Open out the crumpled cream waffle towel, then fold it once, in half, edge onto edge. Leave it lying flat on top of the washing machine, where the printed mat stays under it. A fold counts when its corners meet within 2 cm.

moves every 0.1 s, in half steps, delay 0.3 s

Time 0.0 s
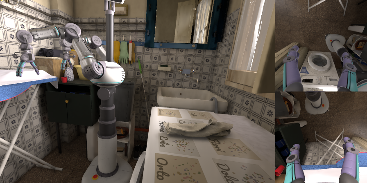C513 R376519477500600500487500401083t500450596i508549597m492549597e411469520 L364522410500600500513500599083t500550596i508451597m492451597e403466448

hold
L515502500t500496500i500504500m500504500
L538504498t500493500i500507500m500507500
L538502498t500490500i500510500m500510500
L520500500t500490500i500510500m500510500
L504500500t500491500i500511500m500511500
Lt500493500i500511500m500511500
Lt500494500i500511500m500511500
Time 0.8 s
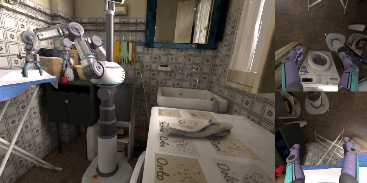C513 R376519478500600500487500401083t500450596i508549597m492549597e411469520 L371523410500600500513500599067t500540596i508461597m492461597e407465449

Lt500495500i500511500m500511500
L502504496t500494500i500511500m500511500
L504510491497498497500t500493500i500511500m500511500
L506518485496496494500t500492500i500505500m500505500
L509526480495496491500t500492500i500504500m500504500
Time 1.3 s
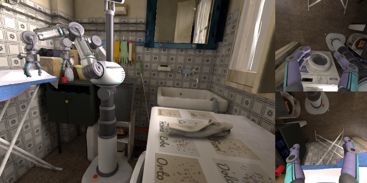C513 R376519478500600500487500401083t500450596i508549597m492549597e411469520 L371524410500600500513500599042t500530596i508477597m492477597e407465449

L513534473491494490500
L518540467490494487500t500494500
L524546463489494485500t500497499i500503499m500503499
L534552456486492481500t500491497i500507498m500507498
L542556451483492478500t500497500i500500499m500500499
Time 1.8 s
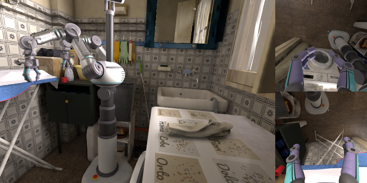C513 R376519478500600500487500401083t500450596i508549597m492549597e411469520 L375533402511599493508506599024t500519597i508484597m492484597e401467446

L552558448482492475500i500498500m500498500
L563556444481494473500i500497501m500497501
L575552440478494469500
L587548439477496467500
L597540439476498464500
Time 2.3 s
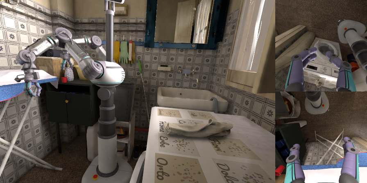C513 R376519478500600500487500401083t500450596i508549597m492549597e411469520 L387547389531593480505519598019t500516596i508485596m492485596e390476441

L609528442476500459500
L616516447477502456500
L620506453480504455500
L621498460483504454500
L622492469485504453500
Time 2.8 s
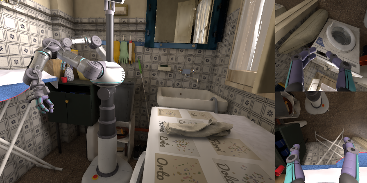C513 R376519477500600500487500401083t500450596i508549597m492549597e411469520 L416556372562569463514537592020t500516596i508485597m492485597e378494432

L621486479489504454500
L620482492493502456500
L619476500496500457500
L616468508503498458500
L613462515510496454500
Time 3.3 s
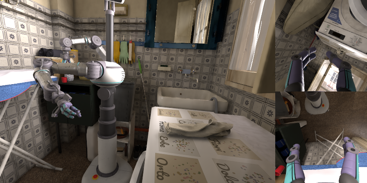C513 R376519477500600500487500401083t500450596i508549597m492549597e411469520 L453553365584527454536536586020t500516596i508485597m492485597e376520420

L608458522525494450500
L603458528547488444500
L597460532569478440500e570564458
L589464535582468439500e573550461
L582466537589462444500e570542467
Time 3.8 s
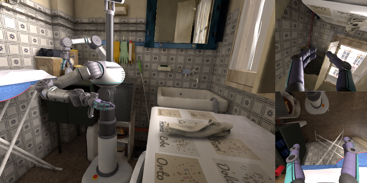C513 R376519477500600500487500401083t500450596i508549597m492549597e411469520 L481542369592498460540501592020t500516596i508485597m492485597e390545406

L575466538589456453500e571534471
L570464540589452459500e567524474
L565460541586450465500
L561458536583448472500
L558458527584450477500
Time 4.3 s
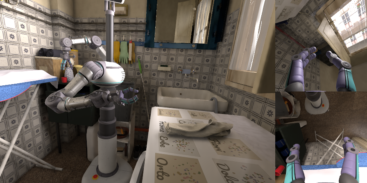C513 R376519477500600500487500401083t500450596i508549597m492549597e411469520 L503532380595474483490422562020t500516596i508485597m492485597e409556397

L558464511588458483500
L561474484593470489500e570502488
L564492455599486496500e570500493
L565514434606502501500e571502502
L565538428608512506500e572504511
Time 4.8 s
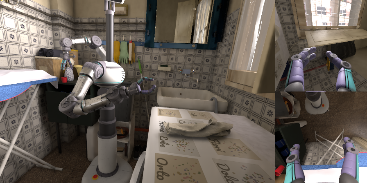C513 R376519477500600500487500401083t500450596i508549597m492549597e411469520 L522522383592463492462414466020t500516596i508485597m492485597e429558392

L565556434606518512500e574502514
L562566450602520515500e574496516
L559568473594520518500e573490518
L554564495585516520500e570484519
L551554513571512521500e567480522
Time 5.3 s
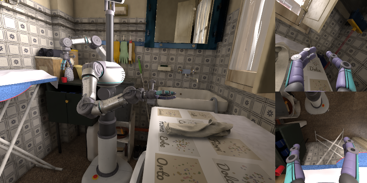C513 R376519477500600500487500401083t500450596i508549597m492549597e411469520 L540536366590499456457477413020t500516596i508485597m492485597e449558395

L550542525557504524500e564476523
L549530538544496525500e560474523
L547520548534486523500e555472525
L546510556524476521500e552470526
L545502562515470517500e546470526
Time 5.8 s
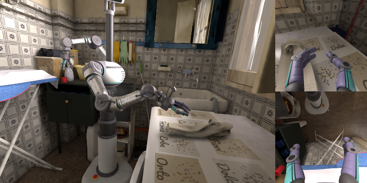C513 R376519477500600500487500401083t500450596i508549597m492549597e411469520 L553548371583540461452516414020t500516596i508485597m492485597e467552401

L541494563508468512500e539470525
L536490559503468508500e534472523
L530488554503470503500e528476521
L524488547501472503500e521478517
L518488540500476500500e518480514
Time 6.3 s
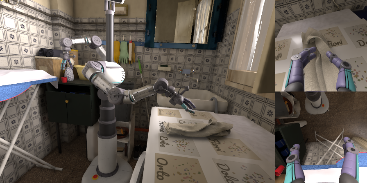C513 R376519477500600500487500401083t500450596i508549597m492549597e411469520 L565549387582556490474522406020t500516596i508485597m492485597e480544408

L514490534500482500500
L511492526500486500500
L506494516500492500500
L503496508501496498500
hold
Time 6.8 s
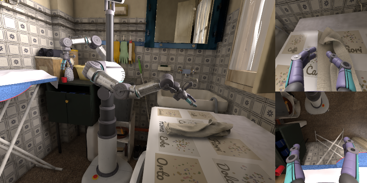C513 R376519478500600500487500401083t500450596i508549597m492549597e411469520 L569546398582557508494522403020t500516596i508485597m492485597e484539412

hold
R500498500
L500504500
R500498500e503512499 L500512500e502512501
Re504522500 L500522500e502524501
Re507528499 L500526500e500530500
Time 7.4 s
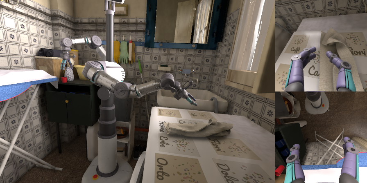C513 R376519477500600500487500401083t500450596i508549597m492549597e411469520 L570546399582556509495523403020t500516596i508485597m492485597e484538412

Re505528498 L500530500e500532500
Re505530498 L500532500e500532500
Re503528497 L500528500e500530500
R500500500e503522497 L500522500e500522500
R500502500e503514497 L500514500e500514500
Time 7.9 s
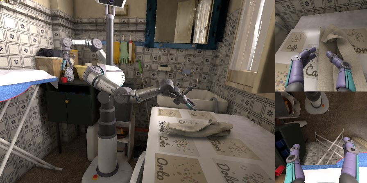C513 R376519477500600500487500401083t500450596i508549597m492549597e412476520 L570554399582556509495523403020t500516596i508485597m492485597e484546412

hold
R500500500
hold
hold
L498528499499498497500
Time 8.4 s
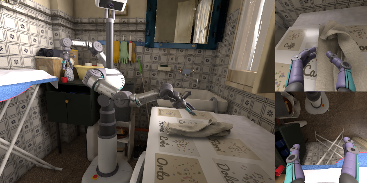C513 R376519477500600500487500401083t500450596i508549597m492549597e413479519 L570557399582556509495523403020t500516596i508485597m492485597e484550412

L499558497500496496500
L500568496500496494500
L499562497500496494500
L500538500
L500512500
hold
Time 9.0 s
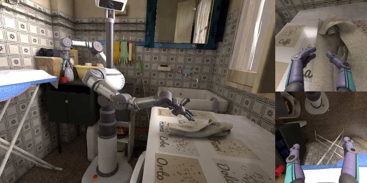C513 R376519477500600500487500401083t500450596i508549597m492549597e413479519 L570569399584553511499523403020t500516596i508485597m492485597e482556413

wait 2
L500502500
L503506499501500498500
L503508499
L500508500
L499510502
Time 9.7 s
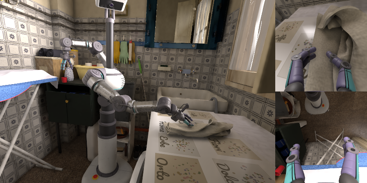C513 R376519477500600500487500401083t500450596i508549597m492549597e413479519 L570573399584553512500523403020t500516596i508485597m492485597e482556413

L500510500
L500510500
L500510500t500501499
L502510501
L500498500
